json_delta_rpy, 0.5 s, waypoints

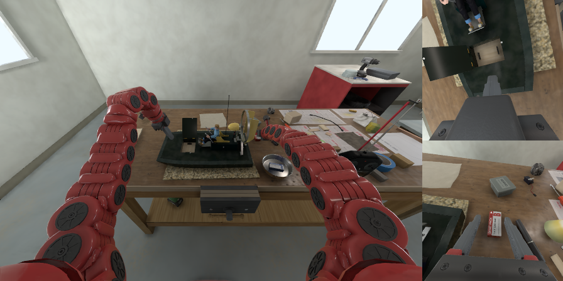R 879 -296 52, 78 3 -62, 4 -100 0, 55. L 744 212 133, 20 -23 -95, -96 16 -24, 0. Camera 170 0 613, 75 0 -66, 0 -100 0

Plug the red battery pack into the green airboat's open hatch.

{"right": {"position": {"x": 2.0, "y": -6.1, "z": -27.9}, "rotation": {"roll": 0.0, "pitch": 0.0, "yaw": -0.1}}, "left": {"position": {"x": -0.1, "y": 0.3, "z": 0.0}}}
